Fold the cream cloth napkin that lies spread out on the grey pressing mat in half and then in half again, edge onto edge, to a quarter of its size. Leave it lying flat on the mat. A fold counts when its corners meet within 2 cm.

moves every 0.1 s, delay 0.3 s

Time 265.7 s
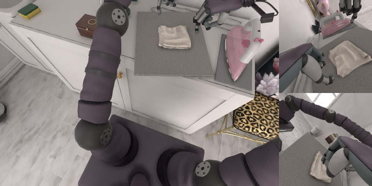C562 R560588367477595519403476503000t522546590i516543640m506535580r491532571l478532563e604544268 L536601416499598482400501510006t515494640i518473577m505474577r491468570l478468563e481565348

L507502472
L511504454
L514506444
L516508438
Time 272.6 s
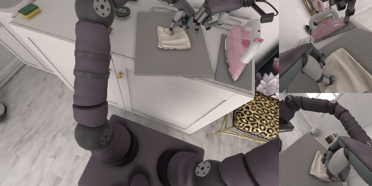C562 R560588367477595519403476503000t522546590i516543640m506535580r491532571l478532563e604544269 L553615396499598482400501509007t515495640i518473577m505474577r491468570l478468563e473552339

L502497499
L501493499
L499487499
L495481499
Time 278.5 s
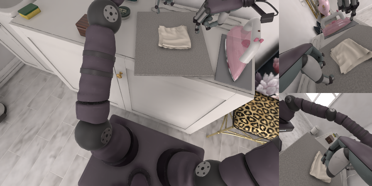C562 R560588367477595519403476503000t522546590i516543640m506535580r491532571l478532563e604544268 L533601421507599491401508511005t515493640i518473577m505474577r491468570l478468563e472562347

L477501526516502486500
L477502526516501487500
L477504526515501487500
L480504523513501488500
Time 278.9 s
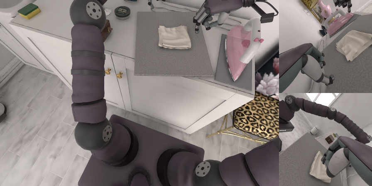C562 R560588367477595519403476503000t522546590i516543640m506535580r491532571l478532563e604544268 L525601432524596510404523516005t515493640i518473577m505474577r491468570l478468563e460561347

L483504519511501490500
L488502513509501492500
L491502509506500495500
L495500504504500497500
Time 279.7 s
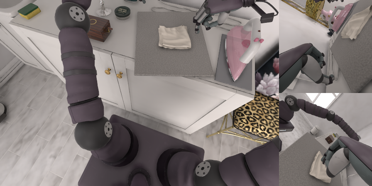C562 R560588367477595519403476503000t522546590i516543640m506535580r491532571l478532563e604544268 L516602446545583533411538525006t515494640i518473577m505474577r491468570l478468563e450566349

hold
hold
L501499498
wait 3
L508499499503502499500
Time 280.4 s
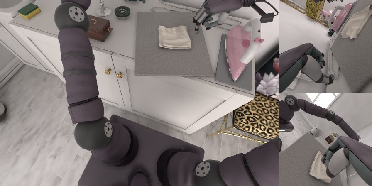C562 R560588367477595519403476503000t522546590i516543640m506535580r491532571l478532563e604544268 L516602446545583533411538525005t515493640i518473577m505474577r491468570l478468563e450566349

L517500500507505499500
L527501500512507498500
L533501501515508498500
L536501502517509497500
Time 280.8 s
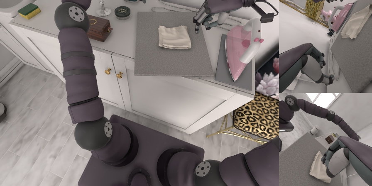C562 R560588367477595519403476503000t522546590i516543640m506535580r491532571l478532563e604544268 L520602446547581535412537530006t515494640i518473577m505474577r491468570l478468563e451567349

L537501502517510497500
L533501502515509498500
L527500501513507498500
L520500501510505498500
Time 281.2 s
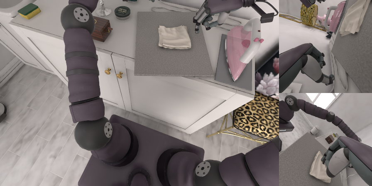C562 R560588367477595519403476503000t522546590i516543640m506535580r491532571l478532563e604544268 L533603448554571545418532548005t515493640i518473577m505474577r491468570l478468563e454569351

L514500500507503499500
L508500500
L503499499501501500500
hold
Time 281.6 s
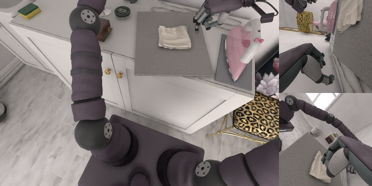C562 R560588367477595519403476503000t522546590i516543640m506535580r491532571l478532563e604544268 L540603449558565550422527556005t515493640i518473577m505474577r491468570l478468563e458572353

hold
hold
hold
hold
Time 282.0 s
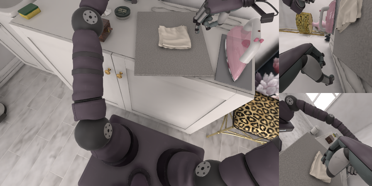C562 R560588367477595519403476503000t522546590i516543640m506535580r491532571l478532563e604544268 L541603449558565549422527556005t515493640i518473577m505474577r491468570l478468563e459572353

L499499499
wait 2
R499501510500500499500 L499498499
R498503522500500497500
R497505537500500494500
R496506546500500492500
R495507551500500492500
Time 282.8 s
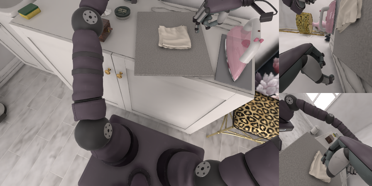C562 R560589370478596519403477503000t522546590i516543640m506535580r491532571l478532563e604545272 L540602449558564549422527556005t515493640i518473577m505474577r491468570l478468563e459572353

R495509552500500491500
R496516549500501491500
R496523544501501491500
R497527534501500492500
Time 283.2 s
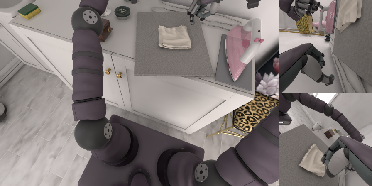C562 R559592390488598518401488503000t522546590i516543640m506535580r491532571l478532563e597553291 L540603449558565549422527556005t515493640i518473577m505474577r491468570l478468563e459572353

R498527524501500494500
R499523514501500495500
R500519508
R500516503501500498500
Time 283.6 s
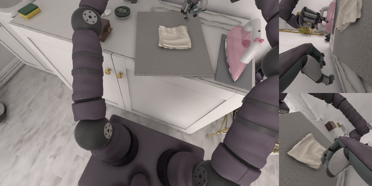C562 R558602402497598517400497503000t522546590i516543640m506535580r491532571l478532563e587562304 L540603448558565549422527556005t515493640i518473577m505474577r491468570l478468563e459572353

R501516500
R501514499
R501511499
R502510498
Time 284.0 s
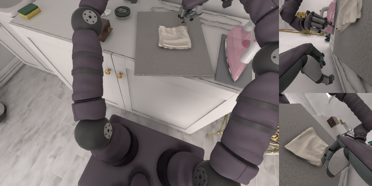C562 R558608404500598518400499503000t522546590i516543640m506535580r491532571l478532563e587564306 L540602448558565549422527556005t515493640i518473577m505474577r491468570l478468563e459572353

R503509498
R503508498
R502506499
R501504499
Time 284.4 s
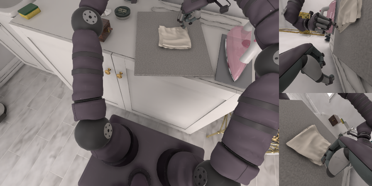C562 R559612404500598518400499503000t522546590i516543640m506535580r491532571l478532563e589564305 L540602448558565549422527556005t515493640i518473577m505474577r491468570l478468563e459572353

hold
hold
hold
R502499499
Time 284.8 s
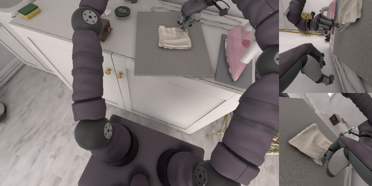C562 R559614404500598518400499503000t522546590i516542640m506535580r491532571l478532563e590565305 L540603448558565549422527556005t515493640i518473577m505474577r491468570l478468563e459572353

R503500499
R505500499
R505500498
R504500498
R503499498
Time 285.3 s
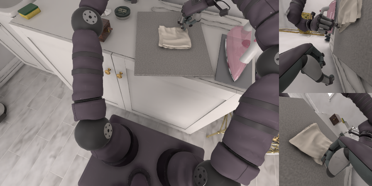C562 R560614404500598518400499503000t522546590i516543640m506535580r491532571l478532563e590565305 L540602449558565549422527556005t515493640i518473577m505474577r491468570l478468563e459572353

R502496499
R501492499
R500486499
R500481498
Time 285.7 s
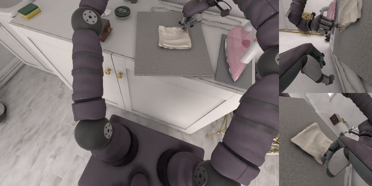C562 R561614404500598518400499503000t522546590i516543640m506535580r491532571l478532563e590565305 L540602449558565549422527556005t515493640i518473577m505474577r491468570l478468563e459572353

R500473498
R500466496
R500463493
R500466491
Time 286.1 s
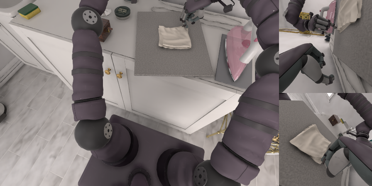C562 R561607404500598518400499503000t522546590i516543640m506535580r491532571l478532563e588564305 L540602448558565549422527556005t515493640i518473577m505474577r491468570l478468563e459572353

R500477492
hold
hold
hold
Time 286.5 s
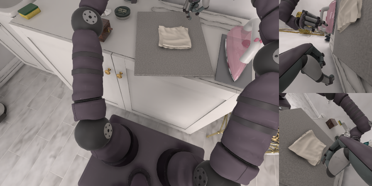C562 R561596402500598518400499503000t522546590i516543640m506535580r491532571l478532563e585561305 L540602448558564549422527556005t515493640i518473577m505474577r491468570l478468563e459572353

hold
R491514502
R483528506
R480537506e506510505
R484535505
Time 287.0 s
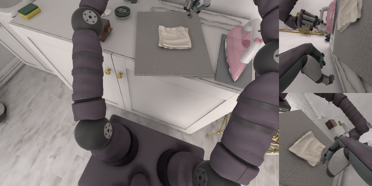C562 R560599402500598518400499503000t522546590i516543640m506535580r491532571l478532563e585561305 L540602448558565549422527556005t515493640i518473577m505474577r491468570l478468563e459572353

R491528502
R495521500
R498515499
R500512498
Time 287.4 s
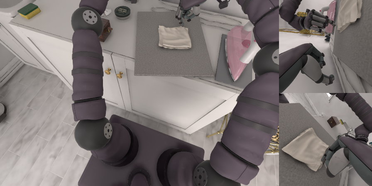C562 R555610404500598518400499503000t522546590i516543640m506535580r491532571l478532563e587564306 L540602448558565549422527556006t515494640i518473577m505474577r491468570l478468563e459572353

R503507498
R505503499
R506500499
R506500498
